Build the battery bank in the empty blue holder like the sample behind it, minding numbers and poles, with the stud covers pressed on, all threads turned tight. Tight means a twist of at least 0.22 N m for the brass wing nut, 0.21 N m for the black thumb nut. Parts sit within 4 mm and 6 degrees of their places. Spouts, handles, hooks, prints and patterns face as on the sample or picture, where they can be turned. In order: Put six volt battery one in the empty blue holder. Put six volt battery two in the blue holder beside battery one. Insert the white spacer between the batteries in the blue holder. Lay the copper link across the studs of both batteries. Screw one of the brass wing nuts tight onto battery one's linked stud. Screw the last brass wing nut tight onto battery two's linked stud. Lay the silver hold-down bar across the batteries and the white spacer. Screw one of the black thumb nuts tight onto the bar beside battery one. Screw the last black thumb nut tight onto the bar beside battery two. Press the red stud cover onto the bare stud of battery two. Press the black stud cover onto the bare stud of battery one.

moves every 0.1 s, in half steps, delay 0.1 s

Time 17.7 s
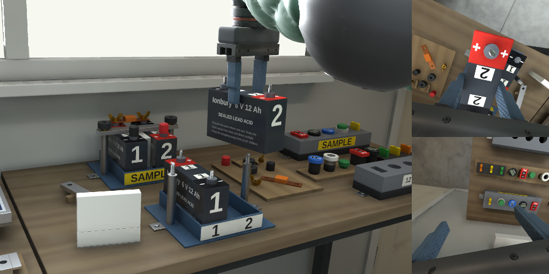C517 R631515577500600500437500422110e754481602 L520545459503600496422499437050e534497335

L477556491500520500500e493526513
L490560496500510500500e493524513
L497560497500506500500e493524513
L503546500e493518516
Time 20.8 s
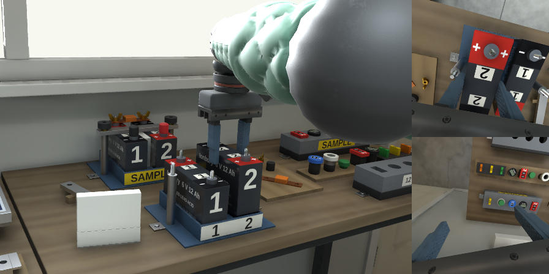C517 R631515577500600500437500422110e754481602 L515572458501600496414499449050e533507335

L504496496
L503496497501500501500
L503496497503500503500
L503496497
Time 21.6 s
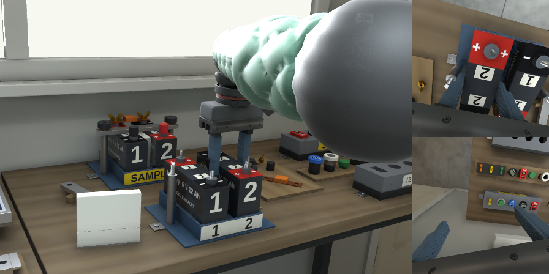C517 R631515577500600500437500422110e754481602 L516577457500600500414500449050e534510332

L503494500
L503492500e496496513
Le496496513
hold
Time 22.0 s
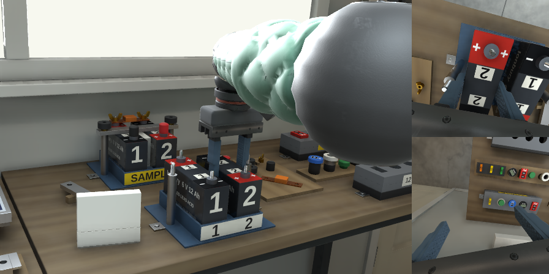C517 R631515577500600500437500422110e754481602 L516578457500600500414500449050e534510332

R503498500 L503486500
hold
hold
hold
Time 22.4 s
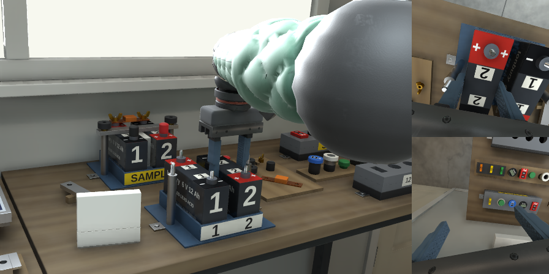C517 R631516577500600500437500422110e754481602 L516578457500600500414500449050e534510332

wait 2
L503496500500500500510
L503496500500500500504
L504488501
L507470504
L500444497497502500500
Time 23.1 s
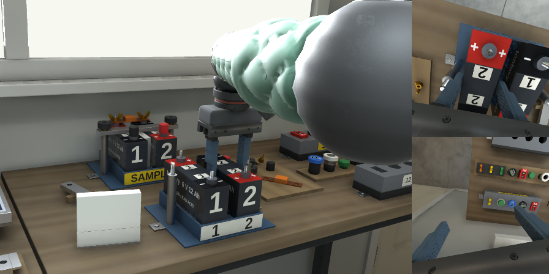C517 R631515576500600500437500422110e754481602 L515578457500600500414500449054e534510332

L489416489494502497500
L465422470486504491540e496472521
L432458446473510484540e491480531
L411492430465512481540e487492541
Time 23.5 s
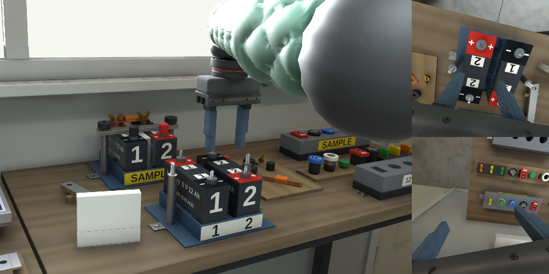C517 R632516577500600500437500422110e754481602 L512563455502600495413499450055e534505333

L401506426462512481533e486494548
L403510427463514483500e483500556
L404508426462514484500e486478562
L406508425460514486500e485450579
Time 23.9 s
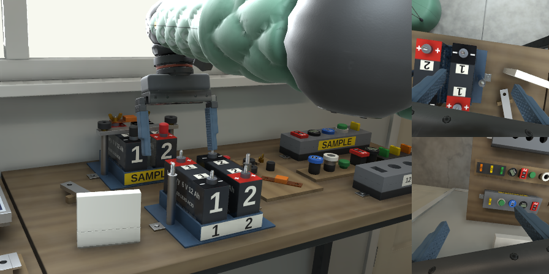C517 R631516577501600500437500422110e754481602 L491564439515594469409501459110e532503339

L406504427460514488500e487462581
L420502439466512491500e487488572
L446504457477508494500e487500561
L470500476486504497500e493498544
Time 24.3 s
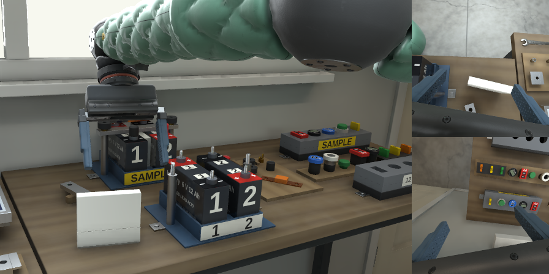C517 R632516577500600500437500422110e754481602 L472565425520580444405501467110e530496351

L489498489
L499496496499502501500
hold
hold
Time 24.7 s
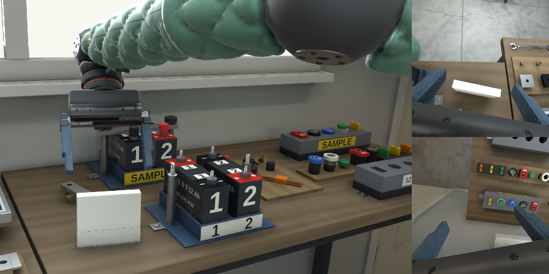C517 R632515577500600500437500422110e754481602 L468566422520577439405500469110e530495354

hold
hold
L501498499
hold
